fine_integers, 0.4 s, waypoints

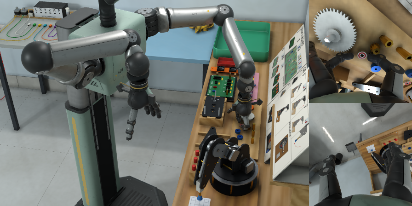R 400 -296 396, 1 0 -100, 0 100 0, 126, tips 0 -75 145, 23 74 147, 0 74 147, -23 74 147. L 518 334 5, -2 1 -100, 72 -69 -3, 30, tips 0 25 129, 23 -103 129, 0 -23 131, -23 -103 129. Camera 1134 -1301 1353, -46 68 -57, 84 54 -4
39979,-29559,39640,-3,31356,-77,12610,0,-7533,14508,2303,7366,14673,0,7365,14673,-2303,7365,14673,51765,33438,481,-28724,-12189,240,3024,0,2478,12908,2303,-10271,12871,0,-2316,13063,-2303,-10280,12863

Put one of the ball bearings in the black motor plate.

39946,-29552,39654,-2,31353,-86,12610,0,-7528,14510,2303,7360,14675,0,7360,14675,-2303,7360,14675,51842,33405,415,-28734,-12195,218,2741,0,2178,12908,2303,-10349,12825,0,-2116,13063,-2303,-10360,12816
